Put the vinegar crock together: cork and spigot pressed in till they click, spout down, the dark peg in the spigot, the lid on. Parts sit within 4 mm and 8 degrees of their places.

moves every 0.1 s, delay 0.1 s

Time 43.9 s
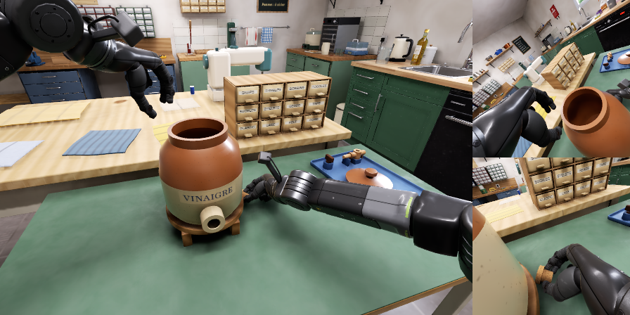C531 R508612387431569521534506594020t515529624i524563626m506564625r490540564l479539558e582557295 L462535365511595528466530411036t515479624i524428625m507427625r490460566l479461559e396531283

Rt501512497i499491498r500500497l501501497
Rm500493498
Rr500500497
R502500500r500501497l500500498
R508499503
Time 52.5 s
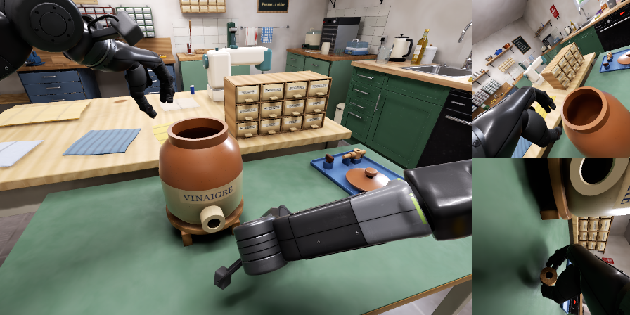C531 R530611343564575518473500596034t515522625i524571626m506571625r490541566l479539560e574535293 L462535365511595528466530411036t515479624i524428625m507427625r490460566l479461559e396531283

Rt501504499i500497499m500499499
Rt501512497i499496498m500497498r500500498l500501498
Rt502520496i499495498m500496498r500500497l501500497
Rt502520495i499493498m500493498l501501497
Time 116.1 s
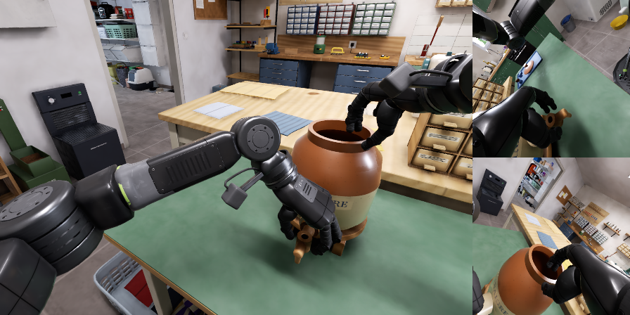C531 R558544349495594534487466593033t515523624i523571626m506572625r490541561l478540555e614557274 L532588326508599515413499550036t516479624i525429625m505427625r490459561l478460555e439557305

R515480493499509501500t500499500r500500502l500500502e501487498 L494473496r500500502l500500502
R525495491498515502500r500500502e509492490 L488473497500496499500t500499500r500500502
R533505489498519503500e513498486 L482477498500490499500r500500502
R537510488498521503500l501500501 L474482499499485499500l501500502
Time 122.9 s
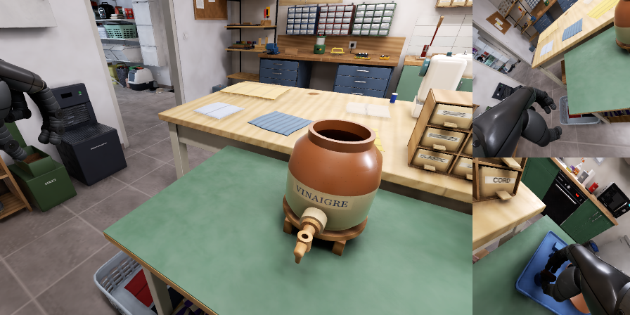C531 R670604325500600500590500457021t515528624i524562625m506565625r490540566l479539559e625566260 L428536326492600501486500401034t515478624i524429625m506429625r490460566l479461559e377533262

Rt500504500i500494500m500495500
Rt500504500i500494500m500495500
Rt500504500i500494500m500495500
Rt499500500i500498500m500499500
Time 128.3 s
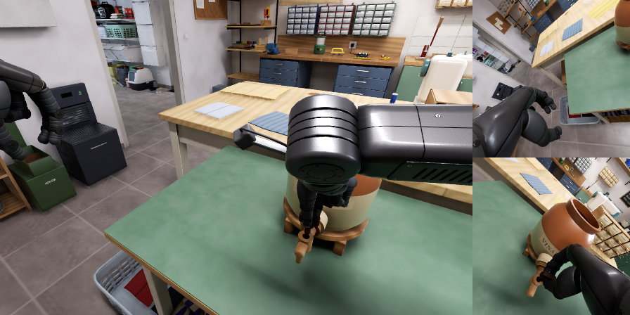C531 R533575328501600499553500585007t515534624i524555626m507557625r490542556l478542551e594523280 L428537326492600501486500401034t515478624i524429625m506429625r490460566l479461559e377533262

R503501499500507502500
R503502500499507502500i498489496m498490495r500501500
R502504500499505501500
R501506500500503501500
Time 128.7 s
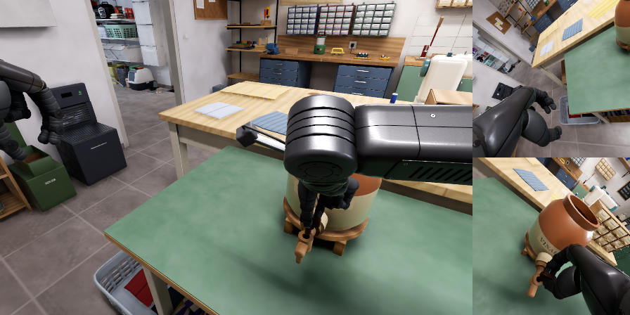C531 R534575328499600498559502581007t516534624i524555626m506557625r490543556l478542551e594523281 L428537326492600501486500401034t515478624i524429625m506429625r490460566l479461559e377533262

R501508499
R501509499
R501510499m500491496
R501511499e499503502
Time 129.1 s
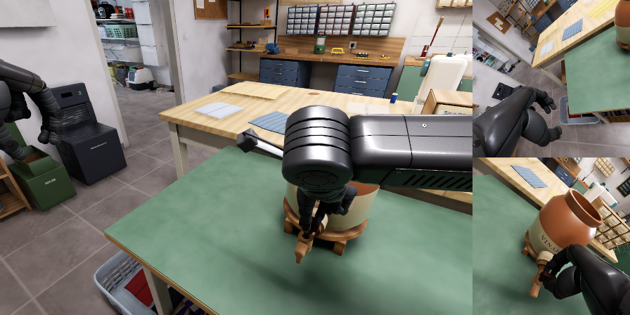C531 R534579328498600499560502580007t516534624i524555626m505556625r490543556l478542550e594525282 L428537326492600501486500401034t515478624i524429625m506429625r490460566l479461559e377533262

R501510499e499503502
R501506499e499501501
hold
hold
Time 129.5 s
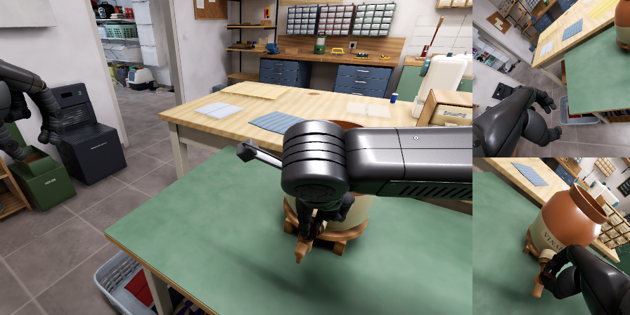C531 R534582328498600499560502580007t516534624i524555626m505556626r490543556l478542550e594526282 L428537326492600501486500401034t515478624i524429625m506429625r490460566l479461559e377533262

R501499498
hold
Rt501509498i499494498m500495498
R501498499t499500500i500499500m500499500
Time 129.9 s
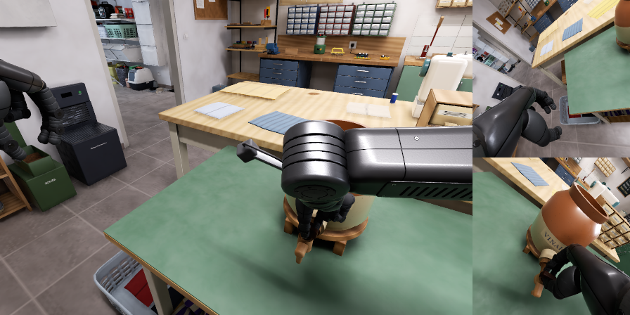C531 R534582328498600499560502580007t516534624i524555626m505557626r490543556l478542550e594526282 L428537326492600501486500401034t515478624i524429625m506429625r490460566l479461559e377533262

Rt500499500i500501500m500501500
R501497499t500499500i500502500m500502500
Rt500499499i500503499m500502499
R501497499t500498500i500503500m500503500
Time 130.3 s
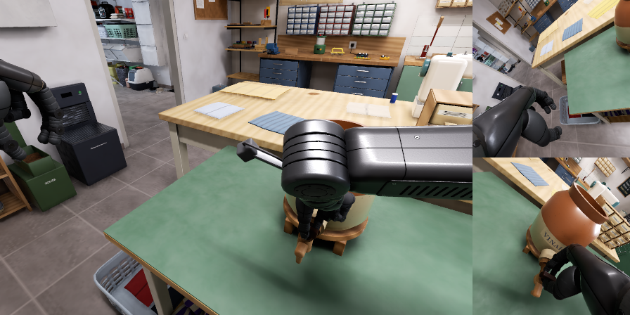C531 R534582328498600499560502580011t516531624i525557626m505558626r490543556l478542550e594525282 L428536326492600501486500401034t515478624i524429625m506429625r490460566l479461559e377533262

R501493499t500492500i499512500m500509500r500498503l500499503
R501485498t500487500i499516500m500514500r500497504
R506479495500499500500t500487500i499516499m501514499r500498506l501498506
R516480492500496500500t500492500i500509499l500499503
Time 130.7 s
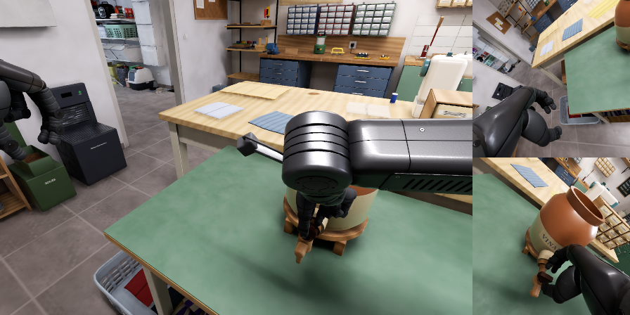C531 R534579327498600499560502580032t515522624i524570626m505569626r490541559l478541553e594525281 L428537326492600501486500401034t515478624i524429625m506429625r490460566l479461559e377533262

R531486489500493500500t500498500
R547496487500489500500i500501500r500500502l500500502e547509468
R557503484500487500500r500500502e557517458
R562506483500486500500r500500502e558524451
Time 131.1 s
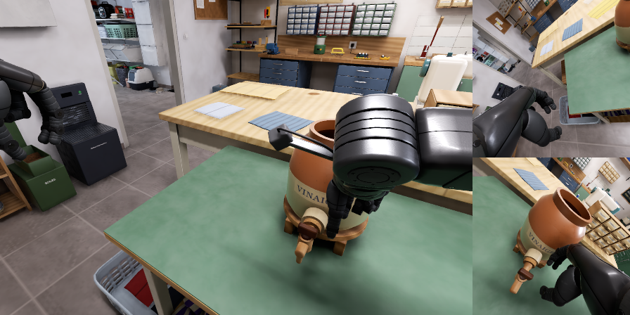C531 R546575324499600498552502586043t515518624i524576625m506575625r490540563l478540557e605525274 L428537326492600501486500401034t515478624i524429625m506429625r490460566l479461559e377533262

R561506483500485500500r500500502l500500502e554528446
R561506483500485500500r500500502
R562506483501485500500
R562507483501486500500l501500501
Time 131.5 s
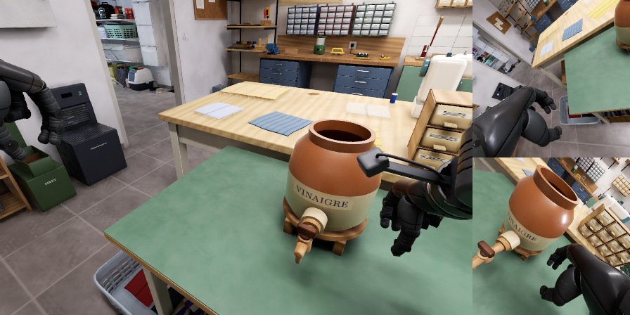C531 R569578318499600498534502594043t515518624i524576625m506575625r490540566l478540559e625535254 L428536326492600501486500401034t515478624i524429625m506429625r490460566l479461559e377533262

R563507483500485499500
R562507483500485499500
R561506483500485499500
R561506483501486500500
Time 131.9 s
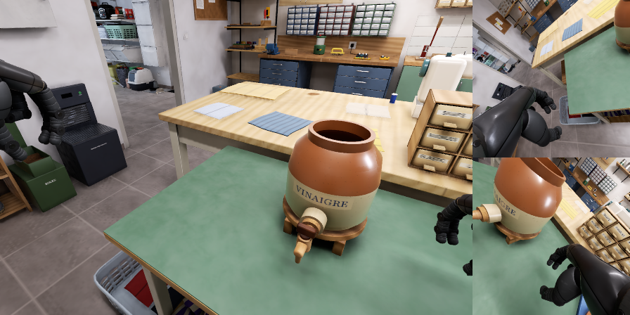C531 R592580312499600499516501599043t515518624i524576625m506575625r490540566l479540560e636549230 L428537326492600501486500401034t515478624i524429625m506429625r490460566l479461559e377533262

R561505483501485500500
R562506483500485500500
R561506483500485499500e497518471
R561506484500485499500e497516478 Le500497498
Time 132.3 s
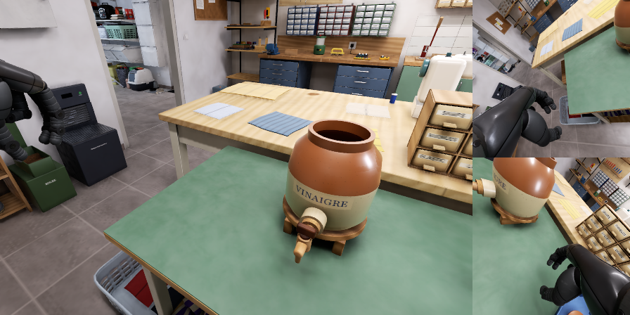C531 R616583306499600499496501600043t515518624i524576625m506575625r490540566l479540560e637559212 L428537326492600501486500401034t515478624i524429625m506429625r490460566l479461559e377533263

R561506484501485499500e498512485
R561505484501485499500e498507491
R561507483500485499500e499503497
R561506483500485499500e501499504
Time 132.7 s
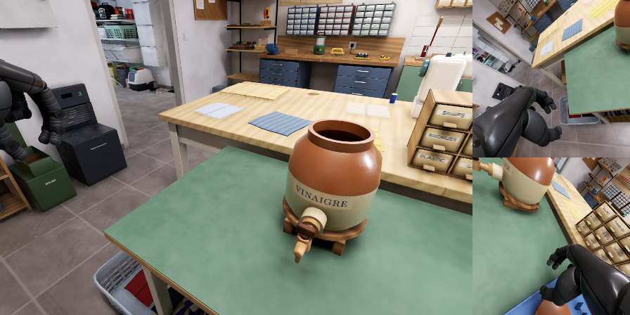C531 R639586300500600500477500597043t515518624i524576625m506575625r490540566l479540560e636564206 L428536326492600501486500401034t515478624i524429625m506429625r490460566l479461559e377533262

R559506484500485499500
R555505485500486499500
R548503487500488499500
R537503489500491499500
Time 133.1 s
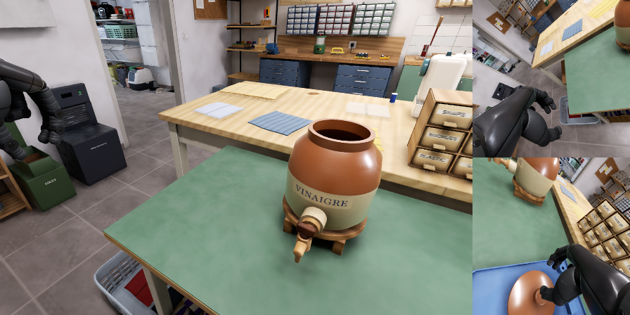C531 R661588294500600500459500591043t515518624i524576625m506575625r490540566l479540560e637562209 L428536326492600501486500401034t515478624i524429625m506429625r490460566l479461559e376532262

R523501493500494499500
R511500496
hold
hold
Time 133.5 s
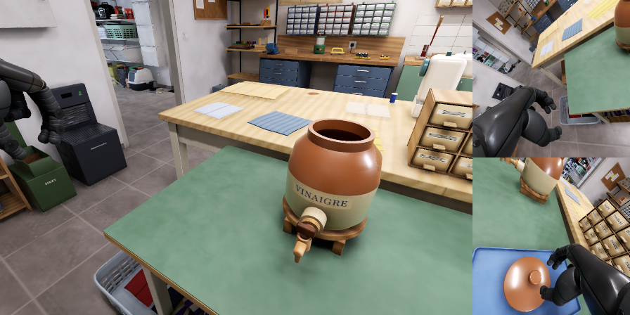C531 R670589291500600500453500588043t515518624i524576625m506575625r490540566l479540560e637559214 L428536326492600501486500401034t515478624i524429625m506429625r490460566l479461559e376532262

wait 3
R498498500
R497498500
R497498500
hold
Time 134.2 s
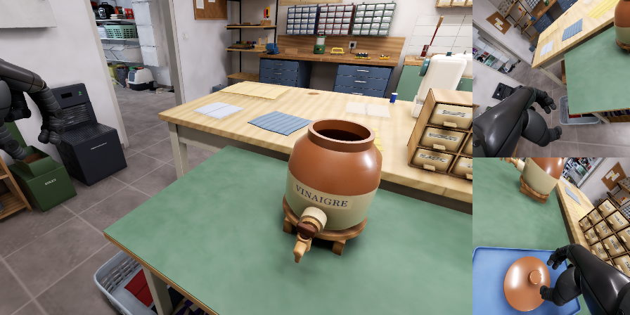C531 R669589291500600500453500588043t515518624i524576625m506575625r490540566l479540560e637559214 L428536326492600501486500401034t515478624i524429625m506429625r490460566l479461559e376532262

hold
R496507499
R494515498
R493521498
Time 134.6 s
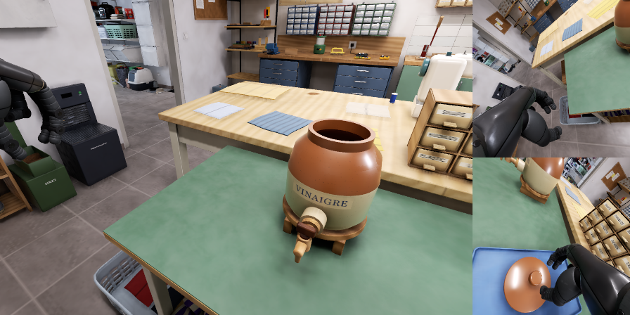C531 R669591291500600500453500588043t515518624i524576625m506575625r490540566l479540560e637559213 L428536326492600501486500401034t515478624i524429625m506429625r490460566l479461559e376532262

R494521498
R495519498
R497515499
R498513499
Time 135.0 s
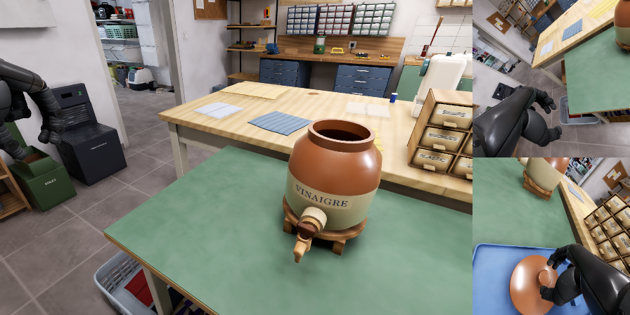C531 R667599291500600500453500588043t515518624i524576625m506575625r490540566l479540560e637561210 L428536326492600501486500401034t515478624i524429625m506429625r490460566l479461559e376532262

R499512499
R499507499
hold
hold
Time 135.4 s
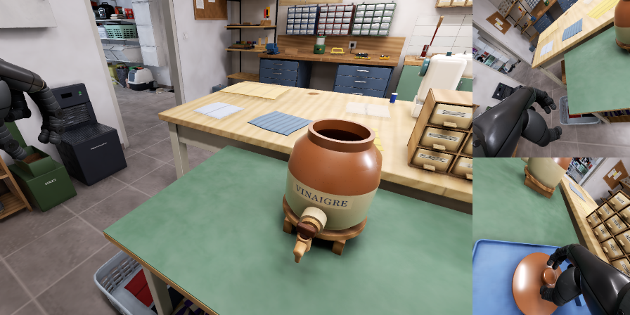C531 R667603291500600500453500588043t515518624i524576625m506575625r490540566l479540560e637562209 L428536326492600501486500401034t515478624i524429625m506429625r490460566l479461559e376532262

hold
Rt500504500i500495500m500496500
hold
Rt500504500m500496500
Rt500504500i500495500m500496500
Rm500496500
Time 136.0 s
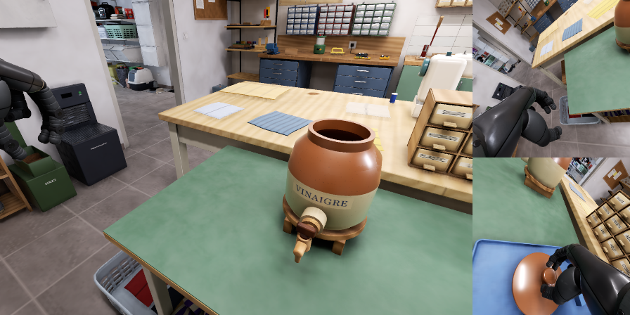C531 R667603291500600500453500588035t516522624i524571625m506572625r490540566l479540560e637562209 L428536326492600501486500401034t515478624i524429625m506429625r490460566l479461559e376532262

Rt499499500i500496500m500496500
Rm500496500
Rt500505499m500499499
Rt501515497i499494498m500495498r500500498l500500498
R499499499t502524494i498489497m500491496r500500497
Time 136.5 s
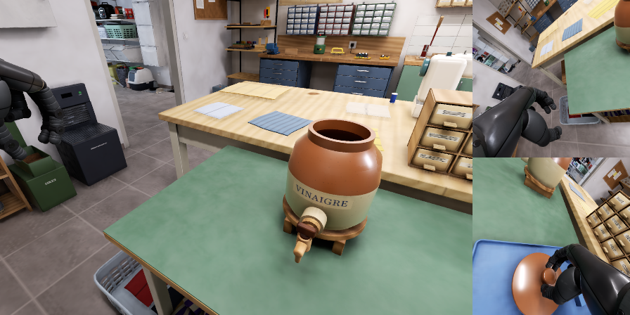C531 R667603291500600500453500588030t515522624i524568625m506568625r490540566l479540560e637562209 L428536326492600501486500401034t515478624i524429625m506429625r490460566l479461559e376532262

Rt502525493i498488497m500489496l500500497
Rt502525493i498487497m499488496r500500497
Rr500500497l501501498
Rl501501498
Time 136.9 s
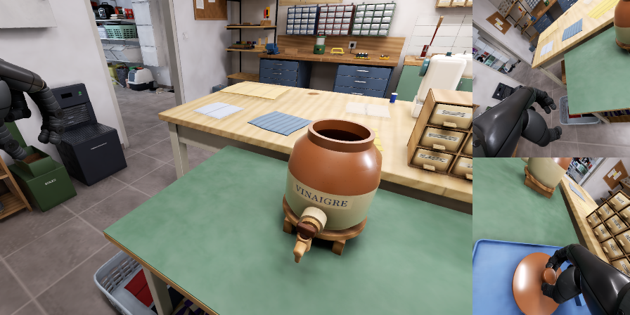C531 R667603291500600500453500588027t515525624i523567625m506567624r490540562l479540556e637562209 L428536326492600501486500401034t515478624i524429625m506429625r490460566l479461559e376532262

R499497500i499488496m500489496r500500497l501501498
R499493500
R499485500r500500497l500500498
R499476500
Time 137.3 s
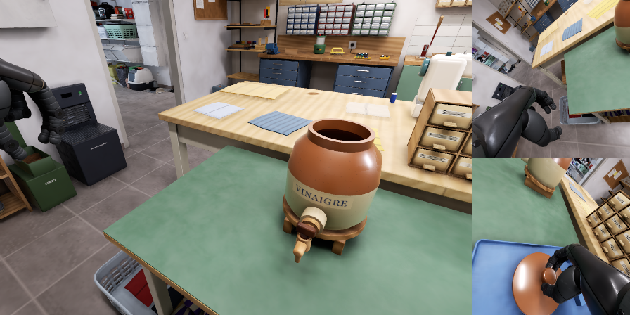C531 R667602290500600499453501588027t515525624i524566625m506567625r490540560l479541554e637562209 L428536326492600501486500401034t515478624i524429625m506429625r490460566l479461559e376532262

R497464501501501500500r500501498l500500498
R494453503501502500500
R484448509500503500500
R471450517500504500500r499501499l500501499
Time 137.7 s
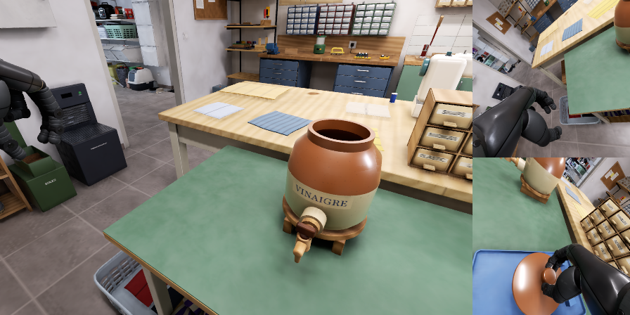C531 R665589291500600500455500589027t515525624i524566625m506567625r491541557l479541552e637561210 L428536326492600501486500401034t515478624i524429625m506429625r490460566l479461559e376533262

R460457525500504500500
R456461528500504500500
R454462529500504500500r500501499
R454463529500504500500
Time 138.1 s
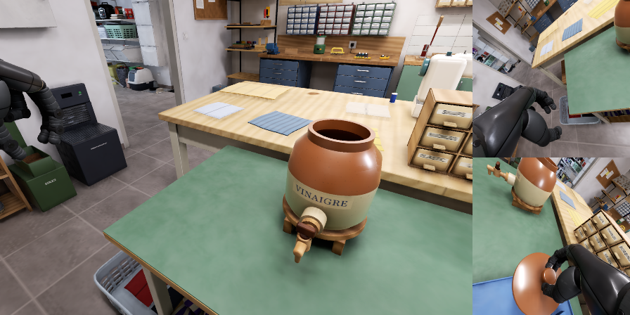C531 R652574301500600500459500591027t515525624i524566625m506567625r490542557l478542551e637558215 L428536326492600501486500401034t515478624i524429625m506429625r490460566l479461559e376533262

R454463529500504500500e499483523
R454463529500504500500e497479524 Le501498499
R453462529501504500500e495474526
R454463528501504500500
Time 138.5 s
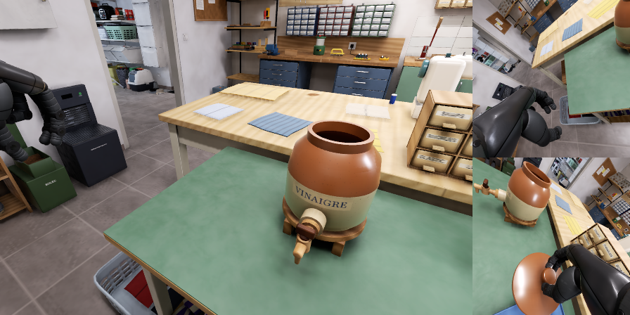C531 R635562312500600500464501593027t515525624i524566625m506567625r490542556l478542551e637552224 L428537326492600501486500401034t515478624i524429625m506429625r490460566l479461559e376532262

R454463529501504500500
R454464529500504500500
R454464529500504500500
R453465529500504500500
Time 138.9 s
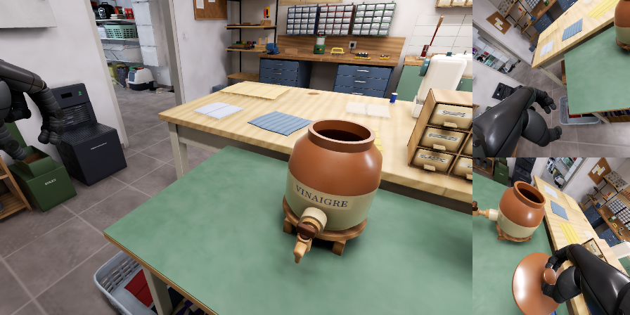C531 R618548324500600500469500595027t515525624i524566625m506567625r490542556l478542551e634542234 L428536326492600501486500401034t515478624i524429625m506429625r490460566l479461559e376532261

R452467529501504500500
R451470530501504500500e476469534
R450473531501504500500e473470533
R449476532500504500500e469472535
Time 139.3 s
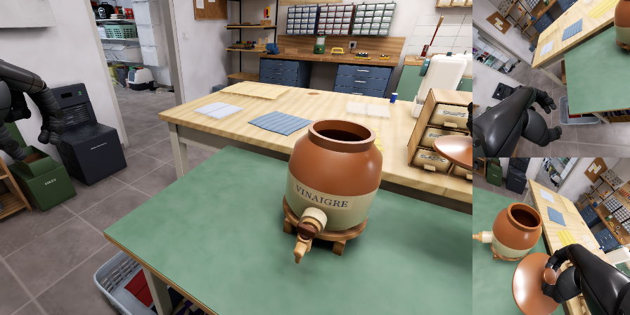C531 R600537335500600500474500597027t515525624i524566625m506567625r490542556l478542551e627531247 L428536326492600501486500401034t515478624i524429625m506429625r490460566l479461559e376532261

R448482532500504500500e467476535
R446486534501504500500e465480534
R447491534501505500500e463483533
R447494534501504500500e460485533
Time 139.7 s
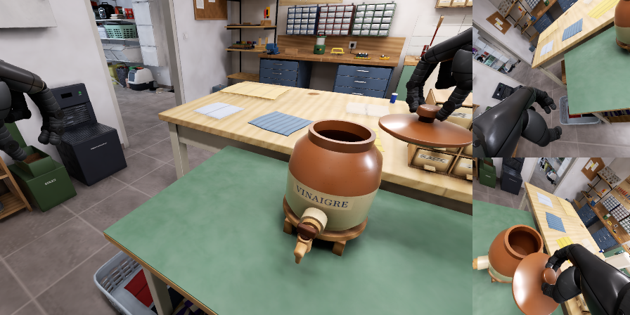C531 R580532348500600500480500598027t515525624i524566625m506567625r490542556l478542551e615521260 L428537326492600501486500401034t515478624i524429625m506429625r490460566l479461559e377532261

R448496532500504500500e458488530
R451499530500504500500e457490529
R460502525e464495522
R472507517501502500500
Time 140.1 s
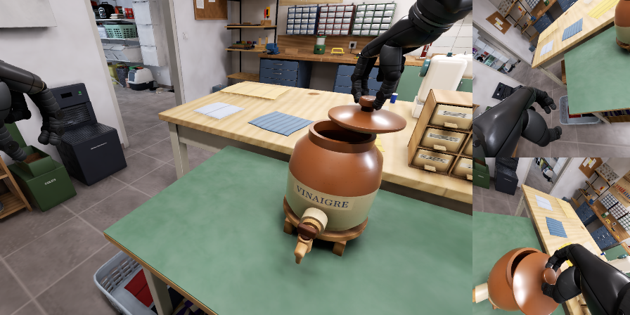C531 R561532361500600499485501599027t515525624i524566625m506567625r490542556l478542551e599516272 L428537326492600501486500401034t515478624i524429625m506429625r490460566l479461559e377532261

R485509509
R495505503
hold
hold
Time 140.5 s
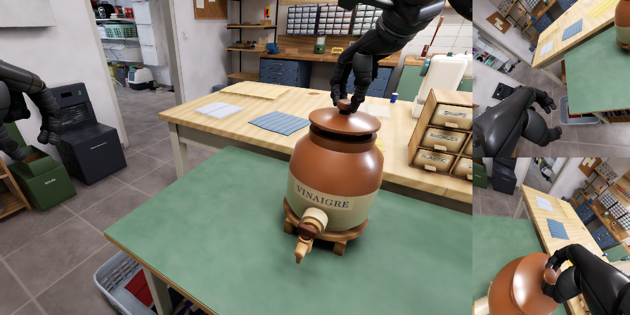C531 R555535365500600500486500599027t515525624i524566625m506567625r490542556l478542551e593516276 L428537325492600501486500401034t515478624i524429625m506429625r490460566l479461559e377532261

hold
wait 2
R502498498
R502497497
hold
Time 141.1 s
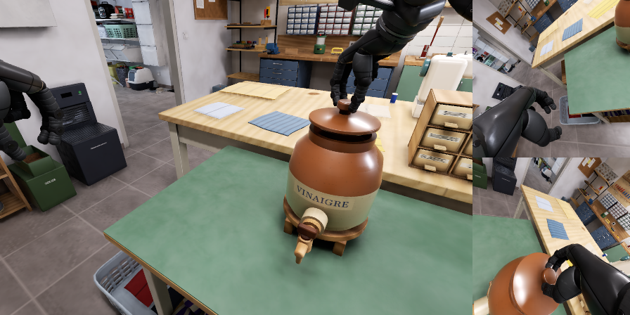C531 R556535365500600500486500599027t515525624i524566625m506567625r490542556l478542551e594516276 L428537325492600501486500401034t515478624i524429625m506429625r490460566l479461559e377532261

hold
hold
R500501498
R500505498
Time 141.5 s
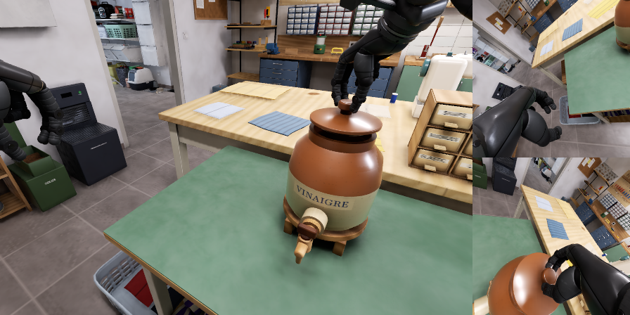C531 R556535364500600500486500599027t515525624i524566625m506567625r490542556l478542551e594516276 L428537325492600501486500401034t515478624i524429625m506429625r490460566l479461559e377532261

R500507498500501500500
R500505498
R501504498
R501503498
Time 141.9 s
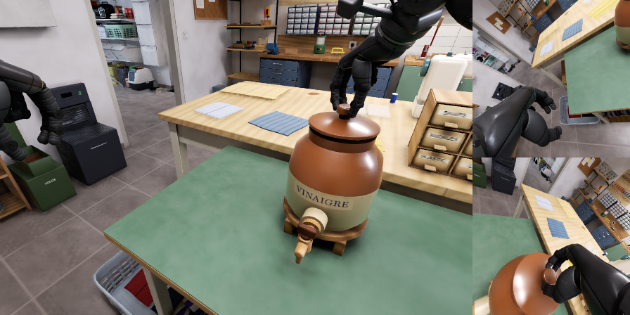C531 R556537364500600500487500599027t515525624i524566625m506567625r490542556l478542551e595517276 L428537325492600501486500401034t515478624i524429625m506429625r490460566l479461559e377532261

R501504498
R500503498
R500502499
hold
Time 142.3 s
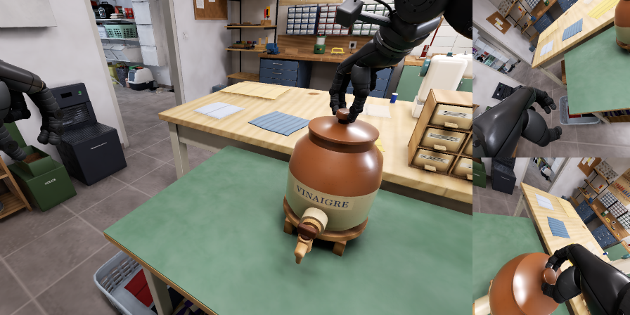C531 R556540364500600500487500599027t515525624i524566625m506567625r490542556l478542551e596518276 L428537325492600501486500401034t515478624i524429625m506429625r490460566l479461559e377532261

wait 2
R501500499t502519494i498491497m500492497
Rt501507498i499497499m500497499
R501499499t500499500i500501500m500501500
Rt500499500i500501500m500501500
R501498498t500499500i500502500m500502500
R500496498t500498500i500502500m500502500
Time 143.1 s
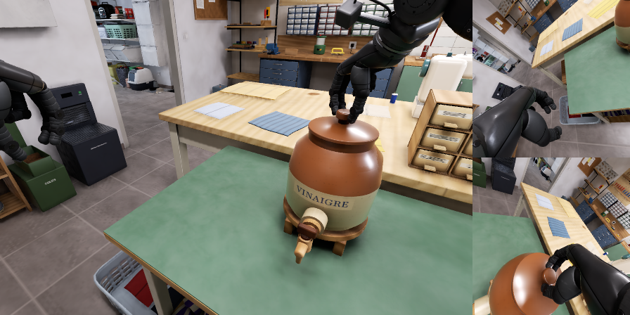C531 R556540364500600500487500599030t515523624i524568625m506568625r490542556l478542551e596519276 L428537326492600501486500401034t515478624i524429625m506429625r490460566l479461559e377532261

R500489497t500495500i500506500m500506500r500499501l500499501
R499481496t500496500r500497503l500498504
R497475490t500498500r500498506l500499503
R495475483m500501500l501499506
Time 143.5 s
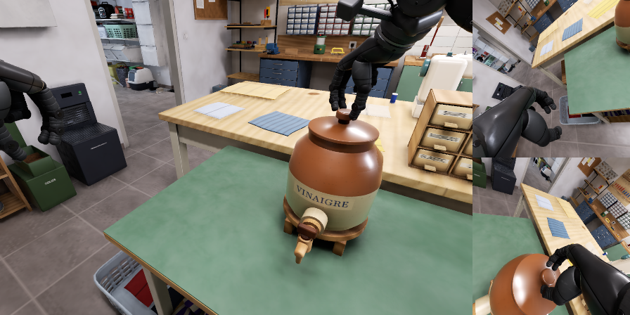C531 R555537364500600500487500599039t515519624i524573625m506573625r490541557l478541552e595517276 L428537326492600501486500401034t515478624i524429625m506429625r490460566l479461559e377532261

R490478470r500500503e506487486
R487482459r500500502l501499504e512486480
R485484452r500500502l500500502
R486486454r500500502
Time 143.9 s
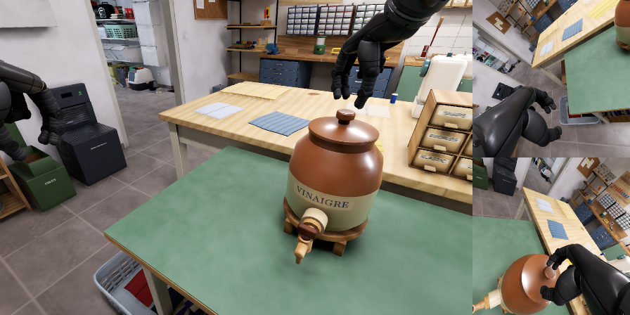C531 R552528354500600500487500599041t515519624i524574625m506575625r490540563l479539558e597513271 L428537326492600501486500401034t515478624i524429625m506429625r490460566l479461559e377532261

R488488462r500500502l500500501
R492491472r500500502
R495495484
hold
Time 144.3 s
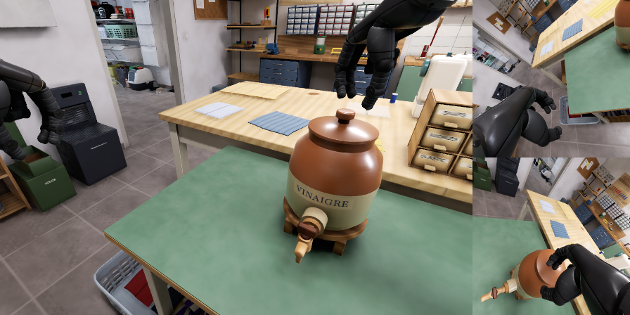C531 R547524340500600501487499599041t515519624i524574625m506575625r490540565l479539559e601510265 L428536326492600501486500401034t515478624i524429625m506429625r490460566l479461559e377532261

hold
R501499499
hold
hold
